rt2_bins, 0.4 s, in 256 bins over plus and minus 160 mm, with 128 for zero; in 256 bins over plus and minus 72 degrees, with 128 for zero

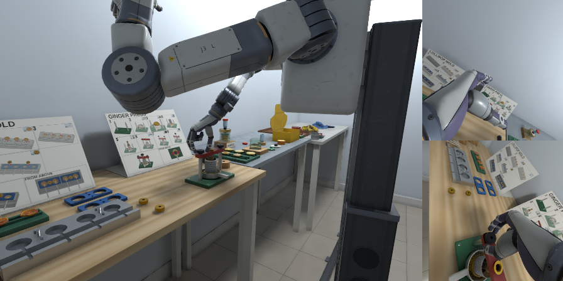R 449 -67 146, 0 0 -100, 81 58 0, 33, tips 15 23 125, 24 70 125, 7 71 126, -10 40 66, -22 39 60. L 552 137 606, 24 -91 -34, -95 -29 9, 96, tips 15 12 123, 21 -106 124, 4 -106 125, -13 -107 122, -28 -104 102. Base. Camera 2 779 368, 42 -89 -19, -90 -43 1

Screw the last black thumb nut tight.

0 128 128 128 128 128 128 197 128 131 127 128 120 129 128 125 128 128 128 128 128 128 128 128 128 128 128 128 128 0 128 128 128 128 128 128 128 128 128 128 128 128 128 128 128 128 128 128
